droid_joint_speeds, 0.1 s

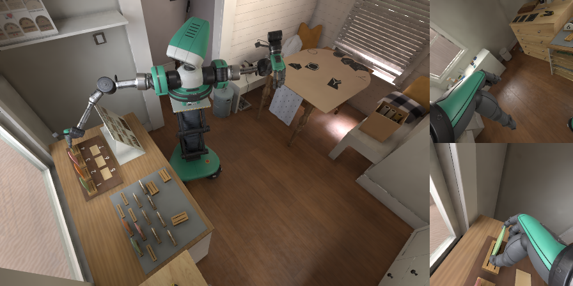R joints 47 98 -88 62 66 -68 150, 107 -865 129, 5 -43 -90, -94 -32 10, 49, tips 15 4 124, 15 91 125, 6 44 67, -10 41 60, -21 41 54. L joints 123 76 -59 100 93 -115 23, 343 393 591, 0 0 -100, -100 0 0, 96, tips 15 12 123, 21 -106 124, 4 -106 125, -13 -107 122, -28 -104 102. Torso joints 342. Base. Camera 1181 -240 1268, -57 23 -79, 29 95 6

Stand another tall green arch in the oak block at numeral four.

[0.00, -0.05, 0.02, -0.03, -0.01, -0.02, 0.01, 0.65, 0.000, 0.000, 0.000, 0.000, 0.000, 0.000, 0.000, 0.000, 0.000, 0.000, 0.000, 0.000, 0.000, 0.000, 0.000, 0.00, 0.00, 0.00, 0.00, 0.00, 0.00, 0.00, 0.00, 0.000, 0.000, 0.000, 0.000, 0.000, 0.000, 0.000, 0.000, 0.000, 0.000, 0.000, 0.000, 0.000, 0.000, 0.000, 0.000, 0.000, 0.000, 0.00]
